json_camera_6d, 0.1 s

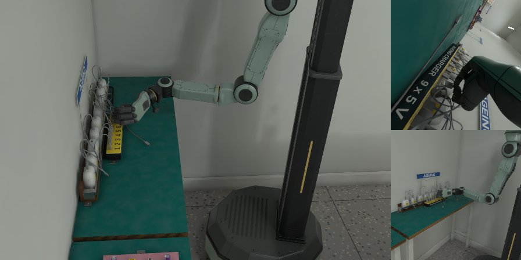R -336 -53 1893, -98 18 -4, 13 57 -81, 0, tips 18 48 130, 26 62 131, 8 54 76, -14 52 67. Base. Camera 1114, 4 -83 -56
{"arm": {"position": [-0.336, -0.053, 1.893], "rotation": [0.124, 0.804, 0.582, 0.134, 0.567, -0.812], "gripper": 0.000, "thumb": [0.018, 0.048, 0.130], "index": [0.026, 0.062, 0.131], "middle": [0.008, 0.054, 0.076], "ring": [-0.014, 0.052, 0.067]}, "base": [0.000, 0.000, 0.000]}

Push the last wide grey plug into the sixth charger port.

{"arm": {"position": [-0.332, -0.056, 1.891], "rotation": [0.123, 0.804, 0.582, 0.134, 0.567, -0.813], "gripper": 0.000, "thumb": [0.023, 0.054, 0.127], "index": [0.026, 0.056, 0.128], "middle": [0.008, 0.054, 0.076], "ring": [-0.014, 0.052, 0.067]}, "base": [0.000, 0.000, 0.000]}
